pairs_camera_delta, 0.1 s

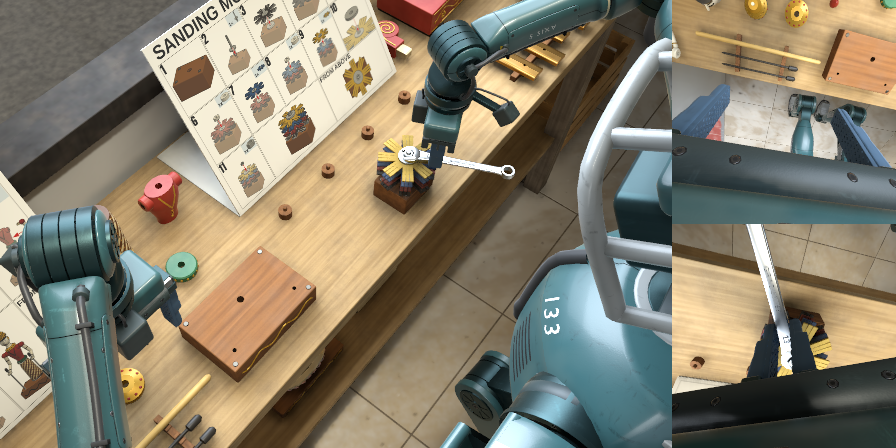R 154 -106 1098, -1 56 83, -24 81 -54, 14. L -214 136 746, -2 56 83, 63 -64 44, 110. Base. Camera 952, 2 -56 -83

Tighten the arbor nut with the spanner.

R: position x=+0 y=-4 z=+3 rotation rx=+0.1 ry=-4.2 rz=-6.2 grip=-14 | L: position x=+0 y=+0 z=+0 | base forward=+0 left=+0 turn_left=+0.0
